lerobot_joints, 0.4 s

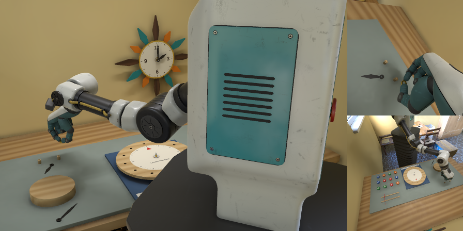R joints 41 12 56 6 -61 6, 655 -368 80, -1 1 -100, 98 -21 -2, 2, tips 17 34 107, 19 56 108, 7 45 63, -10 43 56, -22 42 51. Torso joints 451. Base. Camera -69 479 590, 35 -86 -37, -93 -37 0
{"j1.pos": 41.5, "j2.pos": 12.4, "j3.pos": 55.5, "j4.pos": 5.7, "j5.pos": -60.9, "j6.pos": 6.0, "grip.pos": 2, "thumb_x.pos": 17.5, "thumb_y.pos": 33.8, "thumb_z.pos": 106.6, "index_x.pos": 18.5, "index_y.pos": 56.4, "index_z.pos": 107.9, "middle_x.pos": 6.7, "middle_y.pos": 45.3, "middle_z.pos": 62.6, "ring_x.pos": -10.5, "ring_y.pos": 43.0, "ring_z.pos": 55.8, "little_x.pos": -21.7, "little_y.pos": 42.0, "little_z.pos": 51.0, "t1.pos": 451.4, "forward.pos": 0.0, "left.pos": 0.0, "turn_left.pos": 0.0}

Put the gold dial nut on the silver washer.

{"j1.pos": 43.9, "j2.pos": 12.3, "j3.pos": 50.2, "j4.pos": 5.8, "j5.pos": -58.5, "j6.pos": 5.2, "grip.pos": 0, "thumb_x.pos": 17.6, "thumb_y.pos": 38.3, "thumb_z.pos": 104.1, "index_x.pos": 19.6, "index_y.pos": 50.9, "index_z.pos": 105.0, "middle_x.pos": 6.7, "middle_y.pos": 44.6, "middle_z.pos": 63.3, "ring_x.pos": -10.7, "ring_y.pos": 43.3, "ring_z.pos": 55.5, "little_x.pos": -21.3, "little_y.pos": 41.6, "little_z.pos": 51.6, "t1.pos": 451.4, "forward.pos": -54.1, "left.pos": 16.5, "turn_left.pos": 0.0}
